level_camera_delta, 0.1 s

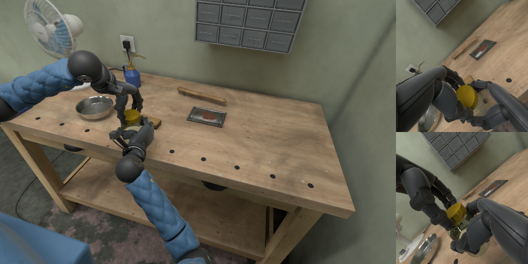R -211 454 561, -66 23 72, 73 -1 68, 59, tips 17 10 124, 27 84 125, 6 86 124, -16 88 121. L -204 399 558, -3 100 1, -38 0 -93, 52, tips 17 -10 124, 26 -79 125, 6 -78 125, -13 -42 57. Camera 544, 3 64 77, 100 -5 0

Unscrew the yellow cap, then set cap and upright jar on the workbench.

R500500500500501500485t504535493i499483499m500490498r500493500 L501499499501447500485t506463492i498519496m500520494r500500500
